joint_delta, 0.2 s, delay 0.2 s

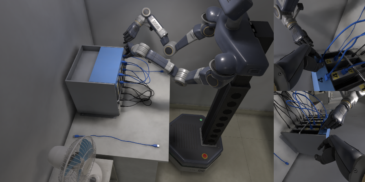R joints 10 49 22 78 40 -102 -116, 624 -268 317, 72 4 -69, -1 100 5, 9, tips 16 30 124, 16 64 125, 6 43 75, -10 41 66, -21 39 60. L joints -47 51 32 78 7 -76 -94, 600 -119 309, 70 -7 -71, 7 100 -3, 3, tips 18 -34 125, 16 -60 127, 7 -45 63, -10 -43 56, -22 -42 51. Torso joints 630. Base. Camera 391 948 1234, 8 -63 -77, -99 -11 -2

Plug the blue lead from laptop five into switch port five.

R500499500502500499501500t500500500i500500500m500500500l500500500 L500499500501500501500508t498505500i499495500m500501505r500502504l501502504
